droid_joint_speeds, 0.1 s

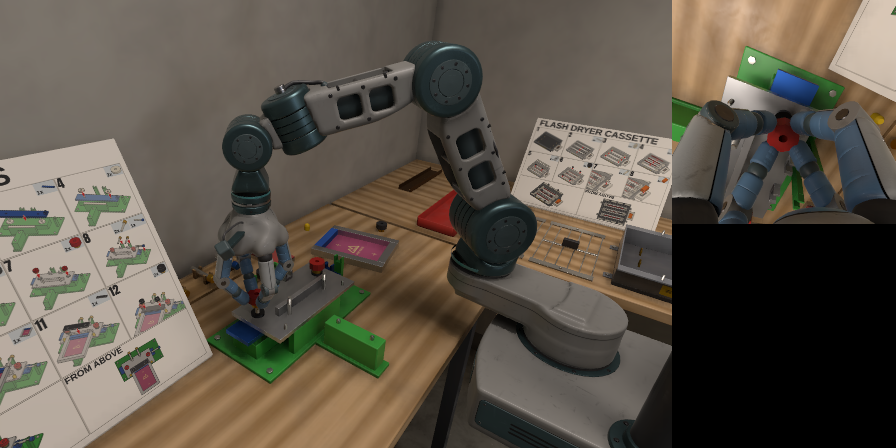R joints 5 -48 22 95 0 64 67, 517 259 119, -1 0 -100, 92 -40 -1, 25, tips 0 -23 157, 22 0 157, 0 20 157, -22 0 157. Torso joints 585. Base. Camera 78 683 551, 50 -75 -44, -82 -57 5

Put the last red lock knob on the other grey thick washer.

[0.00, 0.00, 0.00, 0.00, 0.00, 0.00, 0.00, 0.94, 0.000, 0.000, 0.000, 0.000, 0.000, 0.000, 0.000, 0.000, 0.000, 0.000, 0.000, 0.000, 0.000, 0.000, 0.000, 0.00]
